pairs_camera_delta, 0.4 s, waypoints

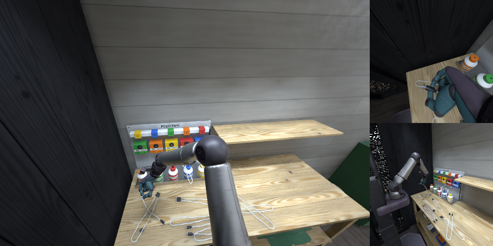R -212 405 667, 3 99 -14, -83 10 56, 2, tips 18 34 106, 19 57 108, 6 45 62, -10 43 56, -22 42 51. Base. Camera 929, 0 -88 -47

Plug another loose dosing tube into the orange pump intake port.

position x=-5 y=-50 z=-10 rotation rx=-3.4 ry=+19.2 rz=+5.4 grip=-2 thumb thumb_x=+2 thumb_y=+19 thumb_z=-11 index index_x=+3 index_y=-18 index_z=-12 middle middle_x=+0 middle_y=+0 middle_z=+1 ring ring_x=+0 ring_y=+0 ring_z=+0 little little_x=+1 little_y=-1 little_z=+0
